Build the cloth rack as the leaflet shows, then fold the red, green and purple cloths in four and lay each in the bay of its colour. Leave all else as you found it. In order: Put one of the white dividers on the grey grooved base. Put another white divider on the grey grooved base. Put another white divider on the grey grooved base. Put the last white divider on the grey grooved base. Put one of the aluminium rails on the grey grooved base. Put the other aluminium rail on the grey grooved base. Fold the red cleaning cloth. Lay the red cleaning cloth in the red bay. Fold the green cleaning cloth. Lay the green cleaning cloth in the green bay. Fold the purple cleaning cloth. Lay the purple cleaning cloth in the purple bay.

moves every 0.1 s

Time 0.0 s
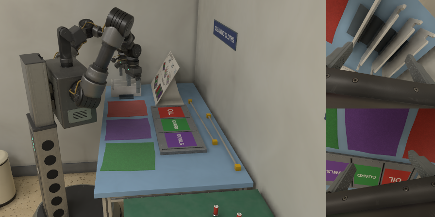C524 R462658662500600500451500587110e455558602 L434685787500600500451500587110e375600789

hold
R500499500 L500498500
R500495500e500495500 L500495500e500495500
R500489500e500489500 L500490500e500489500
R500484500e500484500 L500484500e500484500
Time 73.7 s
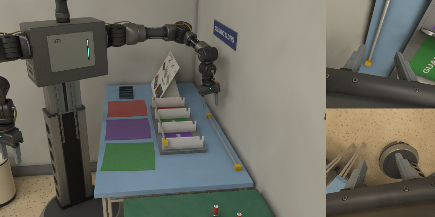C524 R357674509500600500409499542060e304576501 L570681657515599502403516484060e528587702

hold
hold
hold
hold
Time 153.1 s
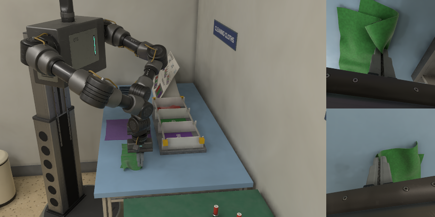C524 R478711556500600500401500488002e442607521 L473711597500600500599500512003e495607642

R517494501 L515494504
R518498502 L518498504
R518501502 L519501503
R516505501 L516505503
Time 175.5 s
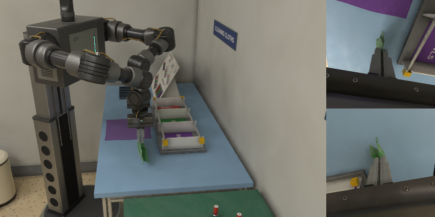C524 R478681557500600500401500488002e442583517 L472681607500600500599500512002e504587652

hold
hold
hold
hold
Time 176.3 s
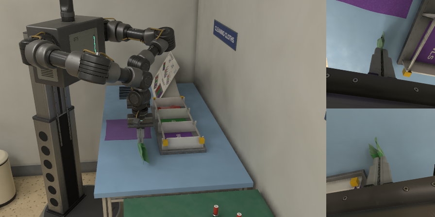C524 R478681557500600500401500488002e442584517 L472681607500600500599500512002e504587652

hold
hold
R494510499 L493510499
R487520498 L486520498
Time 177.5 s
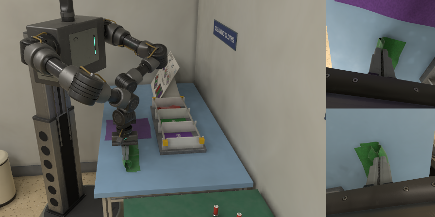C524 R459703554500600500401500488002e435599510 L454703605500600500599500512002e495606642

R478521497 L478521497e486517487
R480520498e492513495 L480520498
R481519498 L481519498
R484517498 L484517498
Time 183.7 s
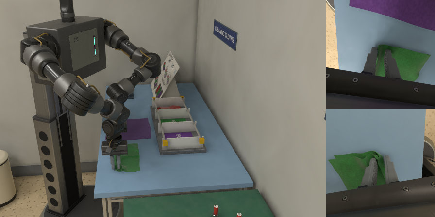C524 R449713553500600500401500488016e429608507 L443713604500600500599500512016e487616636

R489499499 L488499499
R481496497 L481495497500502500500
R485483495 L487483493500509500500
R498470492 L500474488500519500500
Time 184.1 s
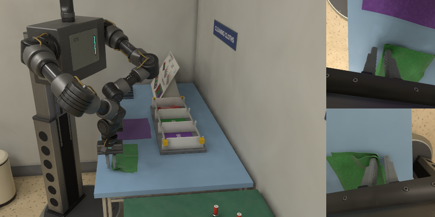C524 R444710552500600500401500488016e426606504 L438710602500600499600500507016e484615633

R515464484 L513477483501532500500e503469490
R527466477 L521485479501543500500
R532467472e498466493 L524489476500549500500e502482496
R530470473 L524490475500550500500e502486498
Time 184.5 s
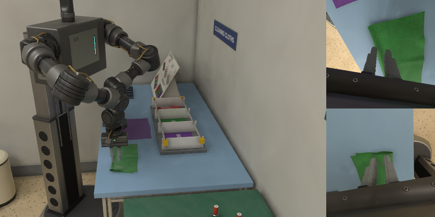C524 R451697545500600500401500488016e425593500 L444703596500600500592500461016e485604629

R519480483 L524491475500550500500e501492499
L524491475500549500500e499489497
L523490475500549500500e497490495
L521491477499545500500e496489493
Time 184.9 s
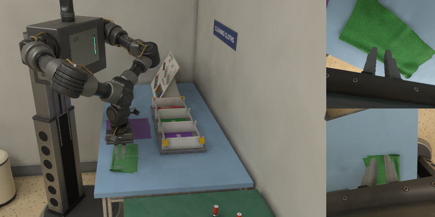C524 R457691539500600500401500488016e424589500 L455699584500600501536501407016e484600628

L512495486499528500500e497493495
Le499496498
L501499500500502500500
L500500501
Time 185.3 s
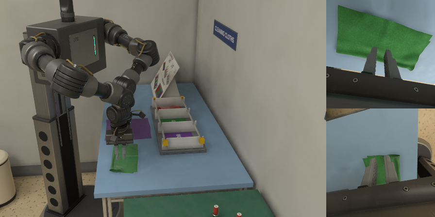C524 R457691539500600500401500488016e424589500 L458697580500600500512500401016e484598626

L500500501
L500501501500500500540
L498510499500501500540e498513501
L495526497500504500540e492528500
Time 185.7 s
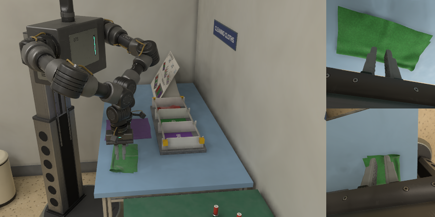C524 R457691539500600500401500488016e424589500 L458699580499600500511500401025e483600627

L494535497500504499540e488537500
L496535498500503499500e488536502
L498528499e491528503
L500519500e495517504
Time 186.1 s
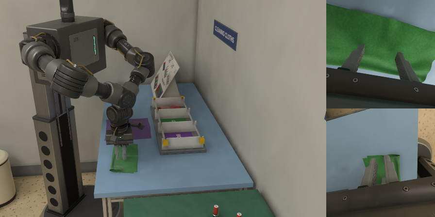C524 R457691539500600500401500488016e424589500 L456712579500600501507501400065e479614627

L500510501e498510504
Le499504501
R500500500
hold
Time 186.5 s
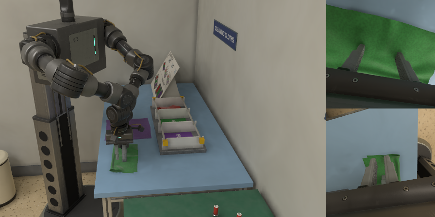C524 R457691539500600500401500488016e424589500 L456714579500600500507500400065e478616627

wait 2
L500502500500500500490
L500502500500500500490
L500503501500500500490
hold
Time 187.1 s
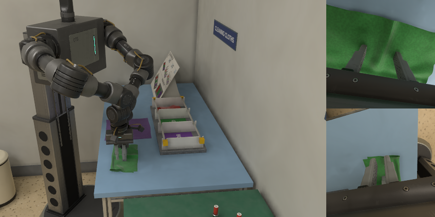C524 R457691539500600500401500488016e424589500 L456714579500600500507500400055e478616627

L500503501500500500490
L500503500500500500490
L500503500500500500490
L500503501500500501490
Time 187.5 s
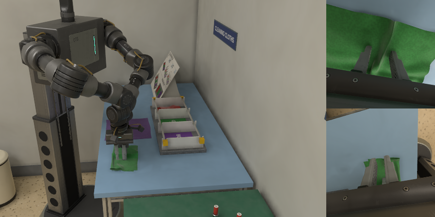C524 R457691539500600500401500488016e424589500 L456714579500600500507500400036e478616627

L500503501500500501490
L500503501500500500490
L500503500500500500490
L500503500500500500490
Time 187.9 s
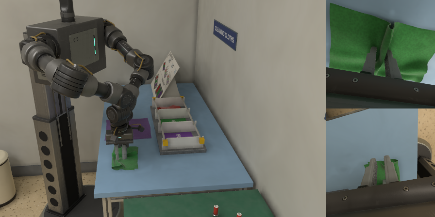C524 R457691539500600500401500488016e424589500 L456714579500600500507500400016e478616627

L500503500500500500492
L500503501500500500492
L500503501500500500497
hold
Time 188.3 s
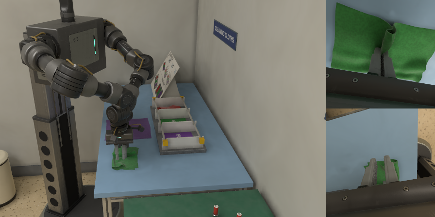C524 R457691539500600500401500488016e424589500 L456714579500600500507500400003e478616627

hold
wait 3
L500497501
L500489501
L501474500
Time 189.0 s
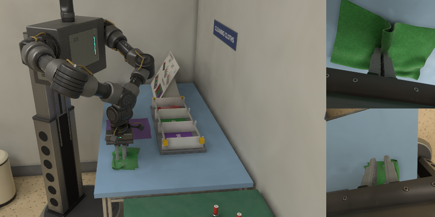C524 R457691539500600500401500488016e424589500 L456711579500600500507500400003e479615628

L500460501
L500454503498500500500
L501453506495499499500
L503451511490499499500e528460519
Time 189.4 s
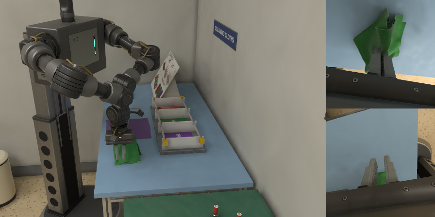C524 R457691539500600500401500488016e424589500 L457695580501600496507496400003e486605630

L504451518486499498500e533459529
L506455528484499498500e536468541
L508463537484498499500e537481551
L512474545485499499500
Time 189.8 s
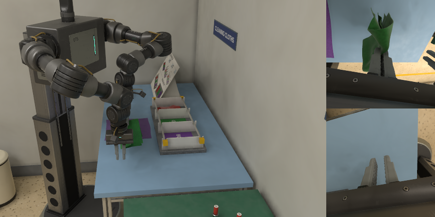C524 R457691539500600500401500488016e424589500 L460675592504596472509472404003e500591645

L515484549486499499500
L517490551488499499500
L518492551489499499500
L522492550489499499500
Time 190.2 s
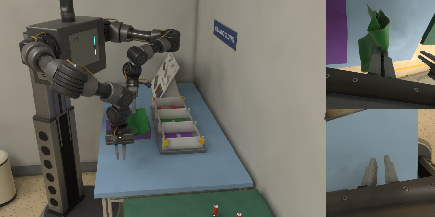C524 R457691539500600500401500488016e424589500 L467671613506590456509456411003e512593673

L527493548489499500500
L534494544490499500500
L539494539491500499500
L545495534493500499500
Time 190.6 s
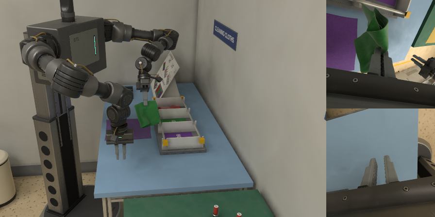C524 R458691539500600500401500488016e424589500 L482668630507583444509444418003e511601717

L548496528494500499500
L551497523495499500500
L553498520496499500500
L554498519496500499500
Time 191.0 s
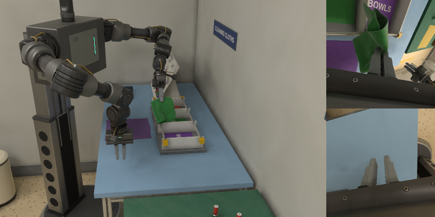C524 R457691539500600500401500488016e424589500 L503667640507579439510439421003e501600742

L552501519496500499500
L544511519
L532523518498500500500
L517532516
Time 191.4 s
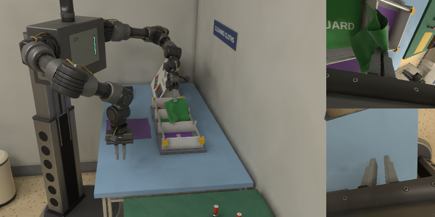C524 R457691539500600500401500488016e424589500 L520673647507577436509436424003e497601748

L505536514
L498535514e493512505
L497532515e493509506
L497528517
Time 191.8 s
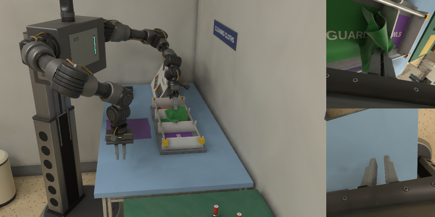C524 R457691539500600500401500488016e424589500 L520687653507577436509436424003e494606750

L497525518
L498523518
L498522516
L498521516
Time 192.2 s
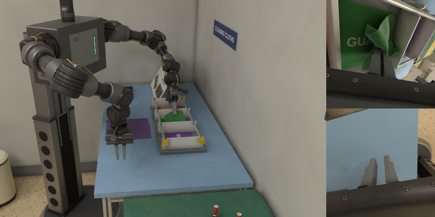C524 R457691539500600500401500488016e424589500 L519697660507577436509436424003e491610752

L497519514
L498512509
hold
hold
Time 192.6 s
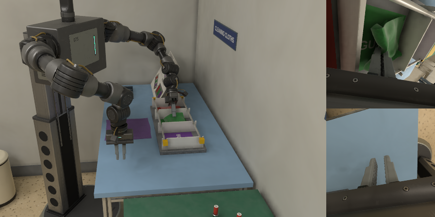C524 R457691539500600500401500488016e424589500 L519701663508577436509436424003e489612754

hold
hold
hold
hold
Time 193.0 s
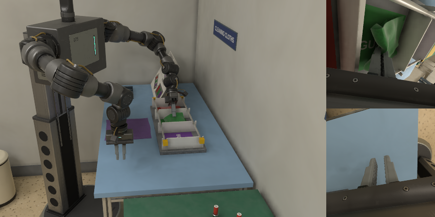C524 R457691539500600500401500488016e424589500 L519701663508577436509436424003e489612754

hold
hold
R500500500500500500516 L500499499500500500513
hold
hold
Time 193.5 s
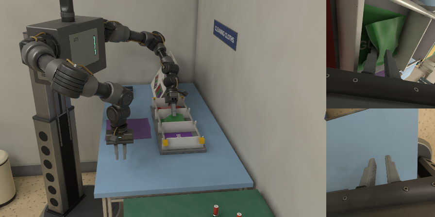C524 R457691539500600500401500488028e424589500 L519701663508577436509436424016e489612754

hold
hold
R497500506500502500500 L500496504
R493500515500505500500 L499489510
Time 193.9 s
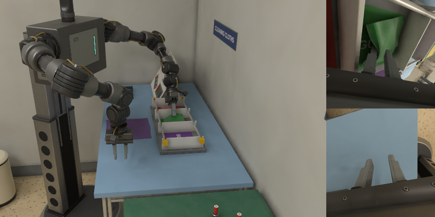C524 R457691540500600500401500489032e425589500 L519700664507577436509436424016e489611754

R490499522500507500500 L498482515
R489498524500507500500 L497480515
R489499525500507500500 L498477514
R489500524500507500500 L499471510
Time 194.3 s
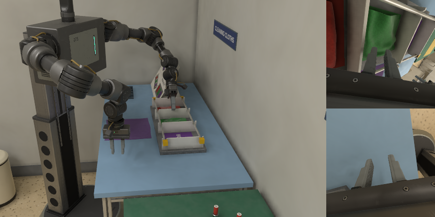C524 R452690551500600500400500500032e428591503 L518691670508577436509436424016e485606760

R489500523500508500500 L493469503501498502500
R489499523500508500500 L484470495504494505500
R489499524500508500500 L473480486508489509500
R490499524500507500500 L464495478511486512500e519501481
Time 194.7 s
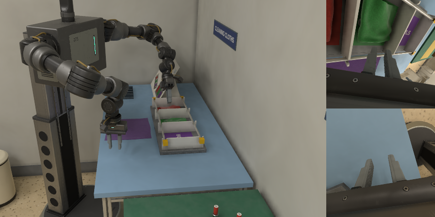C524 R448690561500600500401500512032e433593508 L510681667508582443524443421016e485600762

R490500524500507500500 L458506473513483514500e530506466
R490500523500507501500 L457509472513481513500
R490500523500508501500 L456509471514481512500
R489499524500508500500 L455509472514480511500
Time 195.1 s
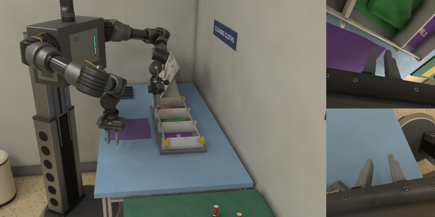C524 R444690570500600500403500523032e440595515 L492684656505592461553465423016e497604746

R489499524500508500500 L455508472514480510500
R489499524501507500500 L455508472514479509500e537499401
R489500523501507500500 L456507471515479508500e530487385
R489500524500507500500e518498528 L456507472515478507500e517474374
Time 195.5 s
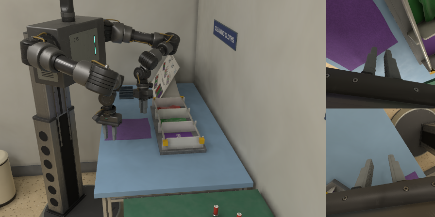C524 R440690580500600500406500533032e446597524 L474687645502598481577486437016e512604707

R489500523500507500500e520491533 L456507473516478505500e501471374
R489499524500507500500e519492534 L456507474516478504500e485481386
R492499518500506500500 L467505481512484503500e481494424
R496499509 L484502492506492501500
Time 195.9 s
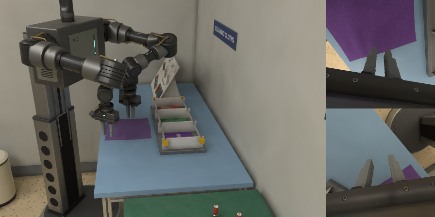C524 R436690588500600500409500541032e453595536 L458690636501600500591499458016e508597663

L496500499
hold
hold
hold
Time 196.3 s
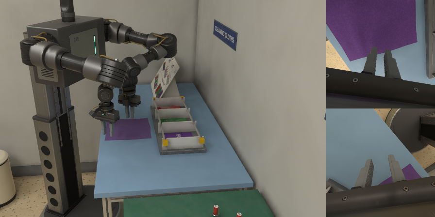C524 R436690589500600500409500541032e454595537 L458690636500600500591500459016e507597661

hold
hold
R500500499
hold
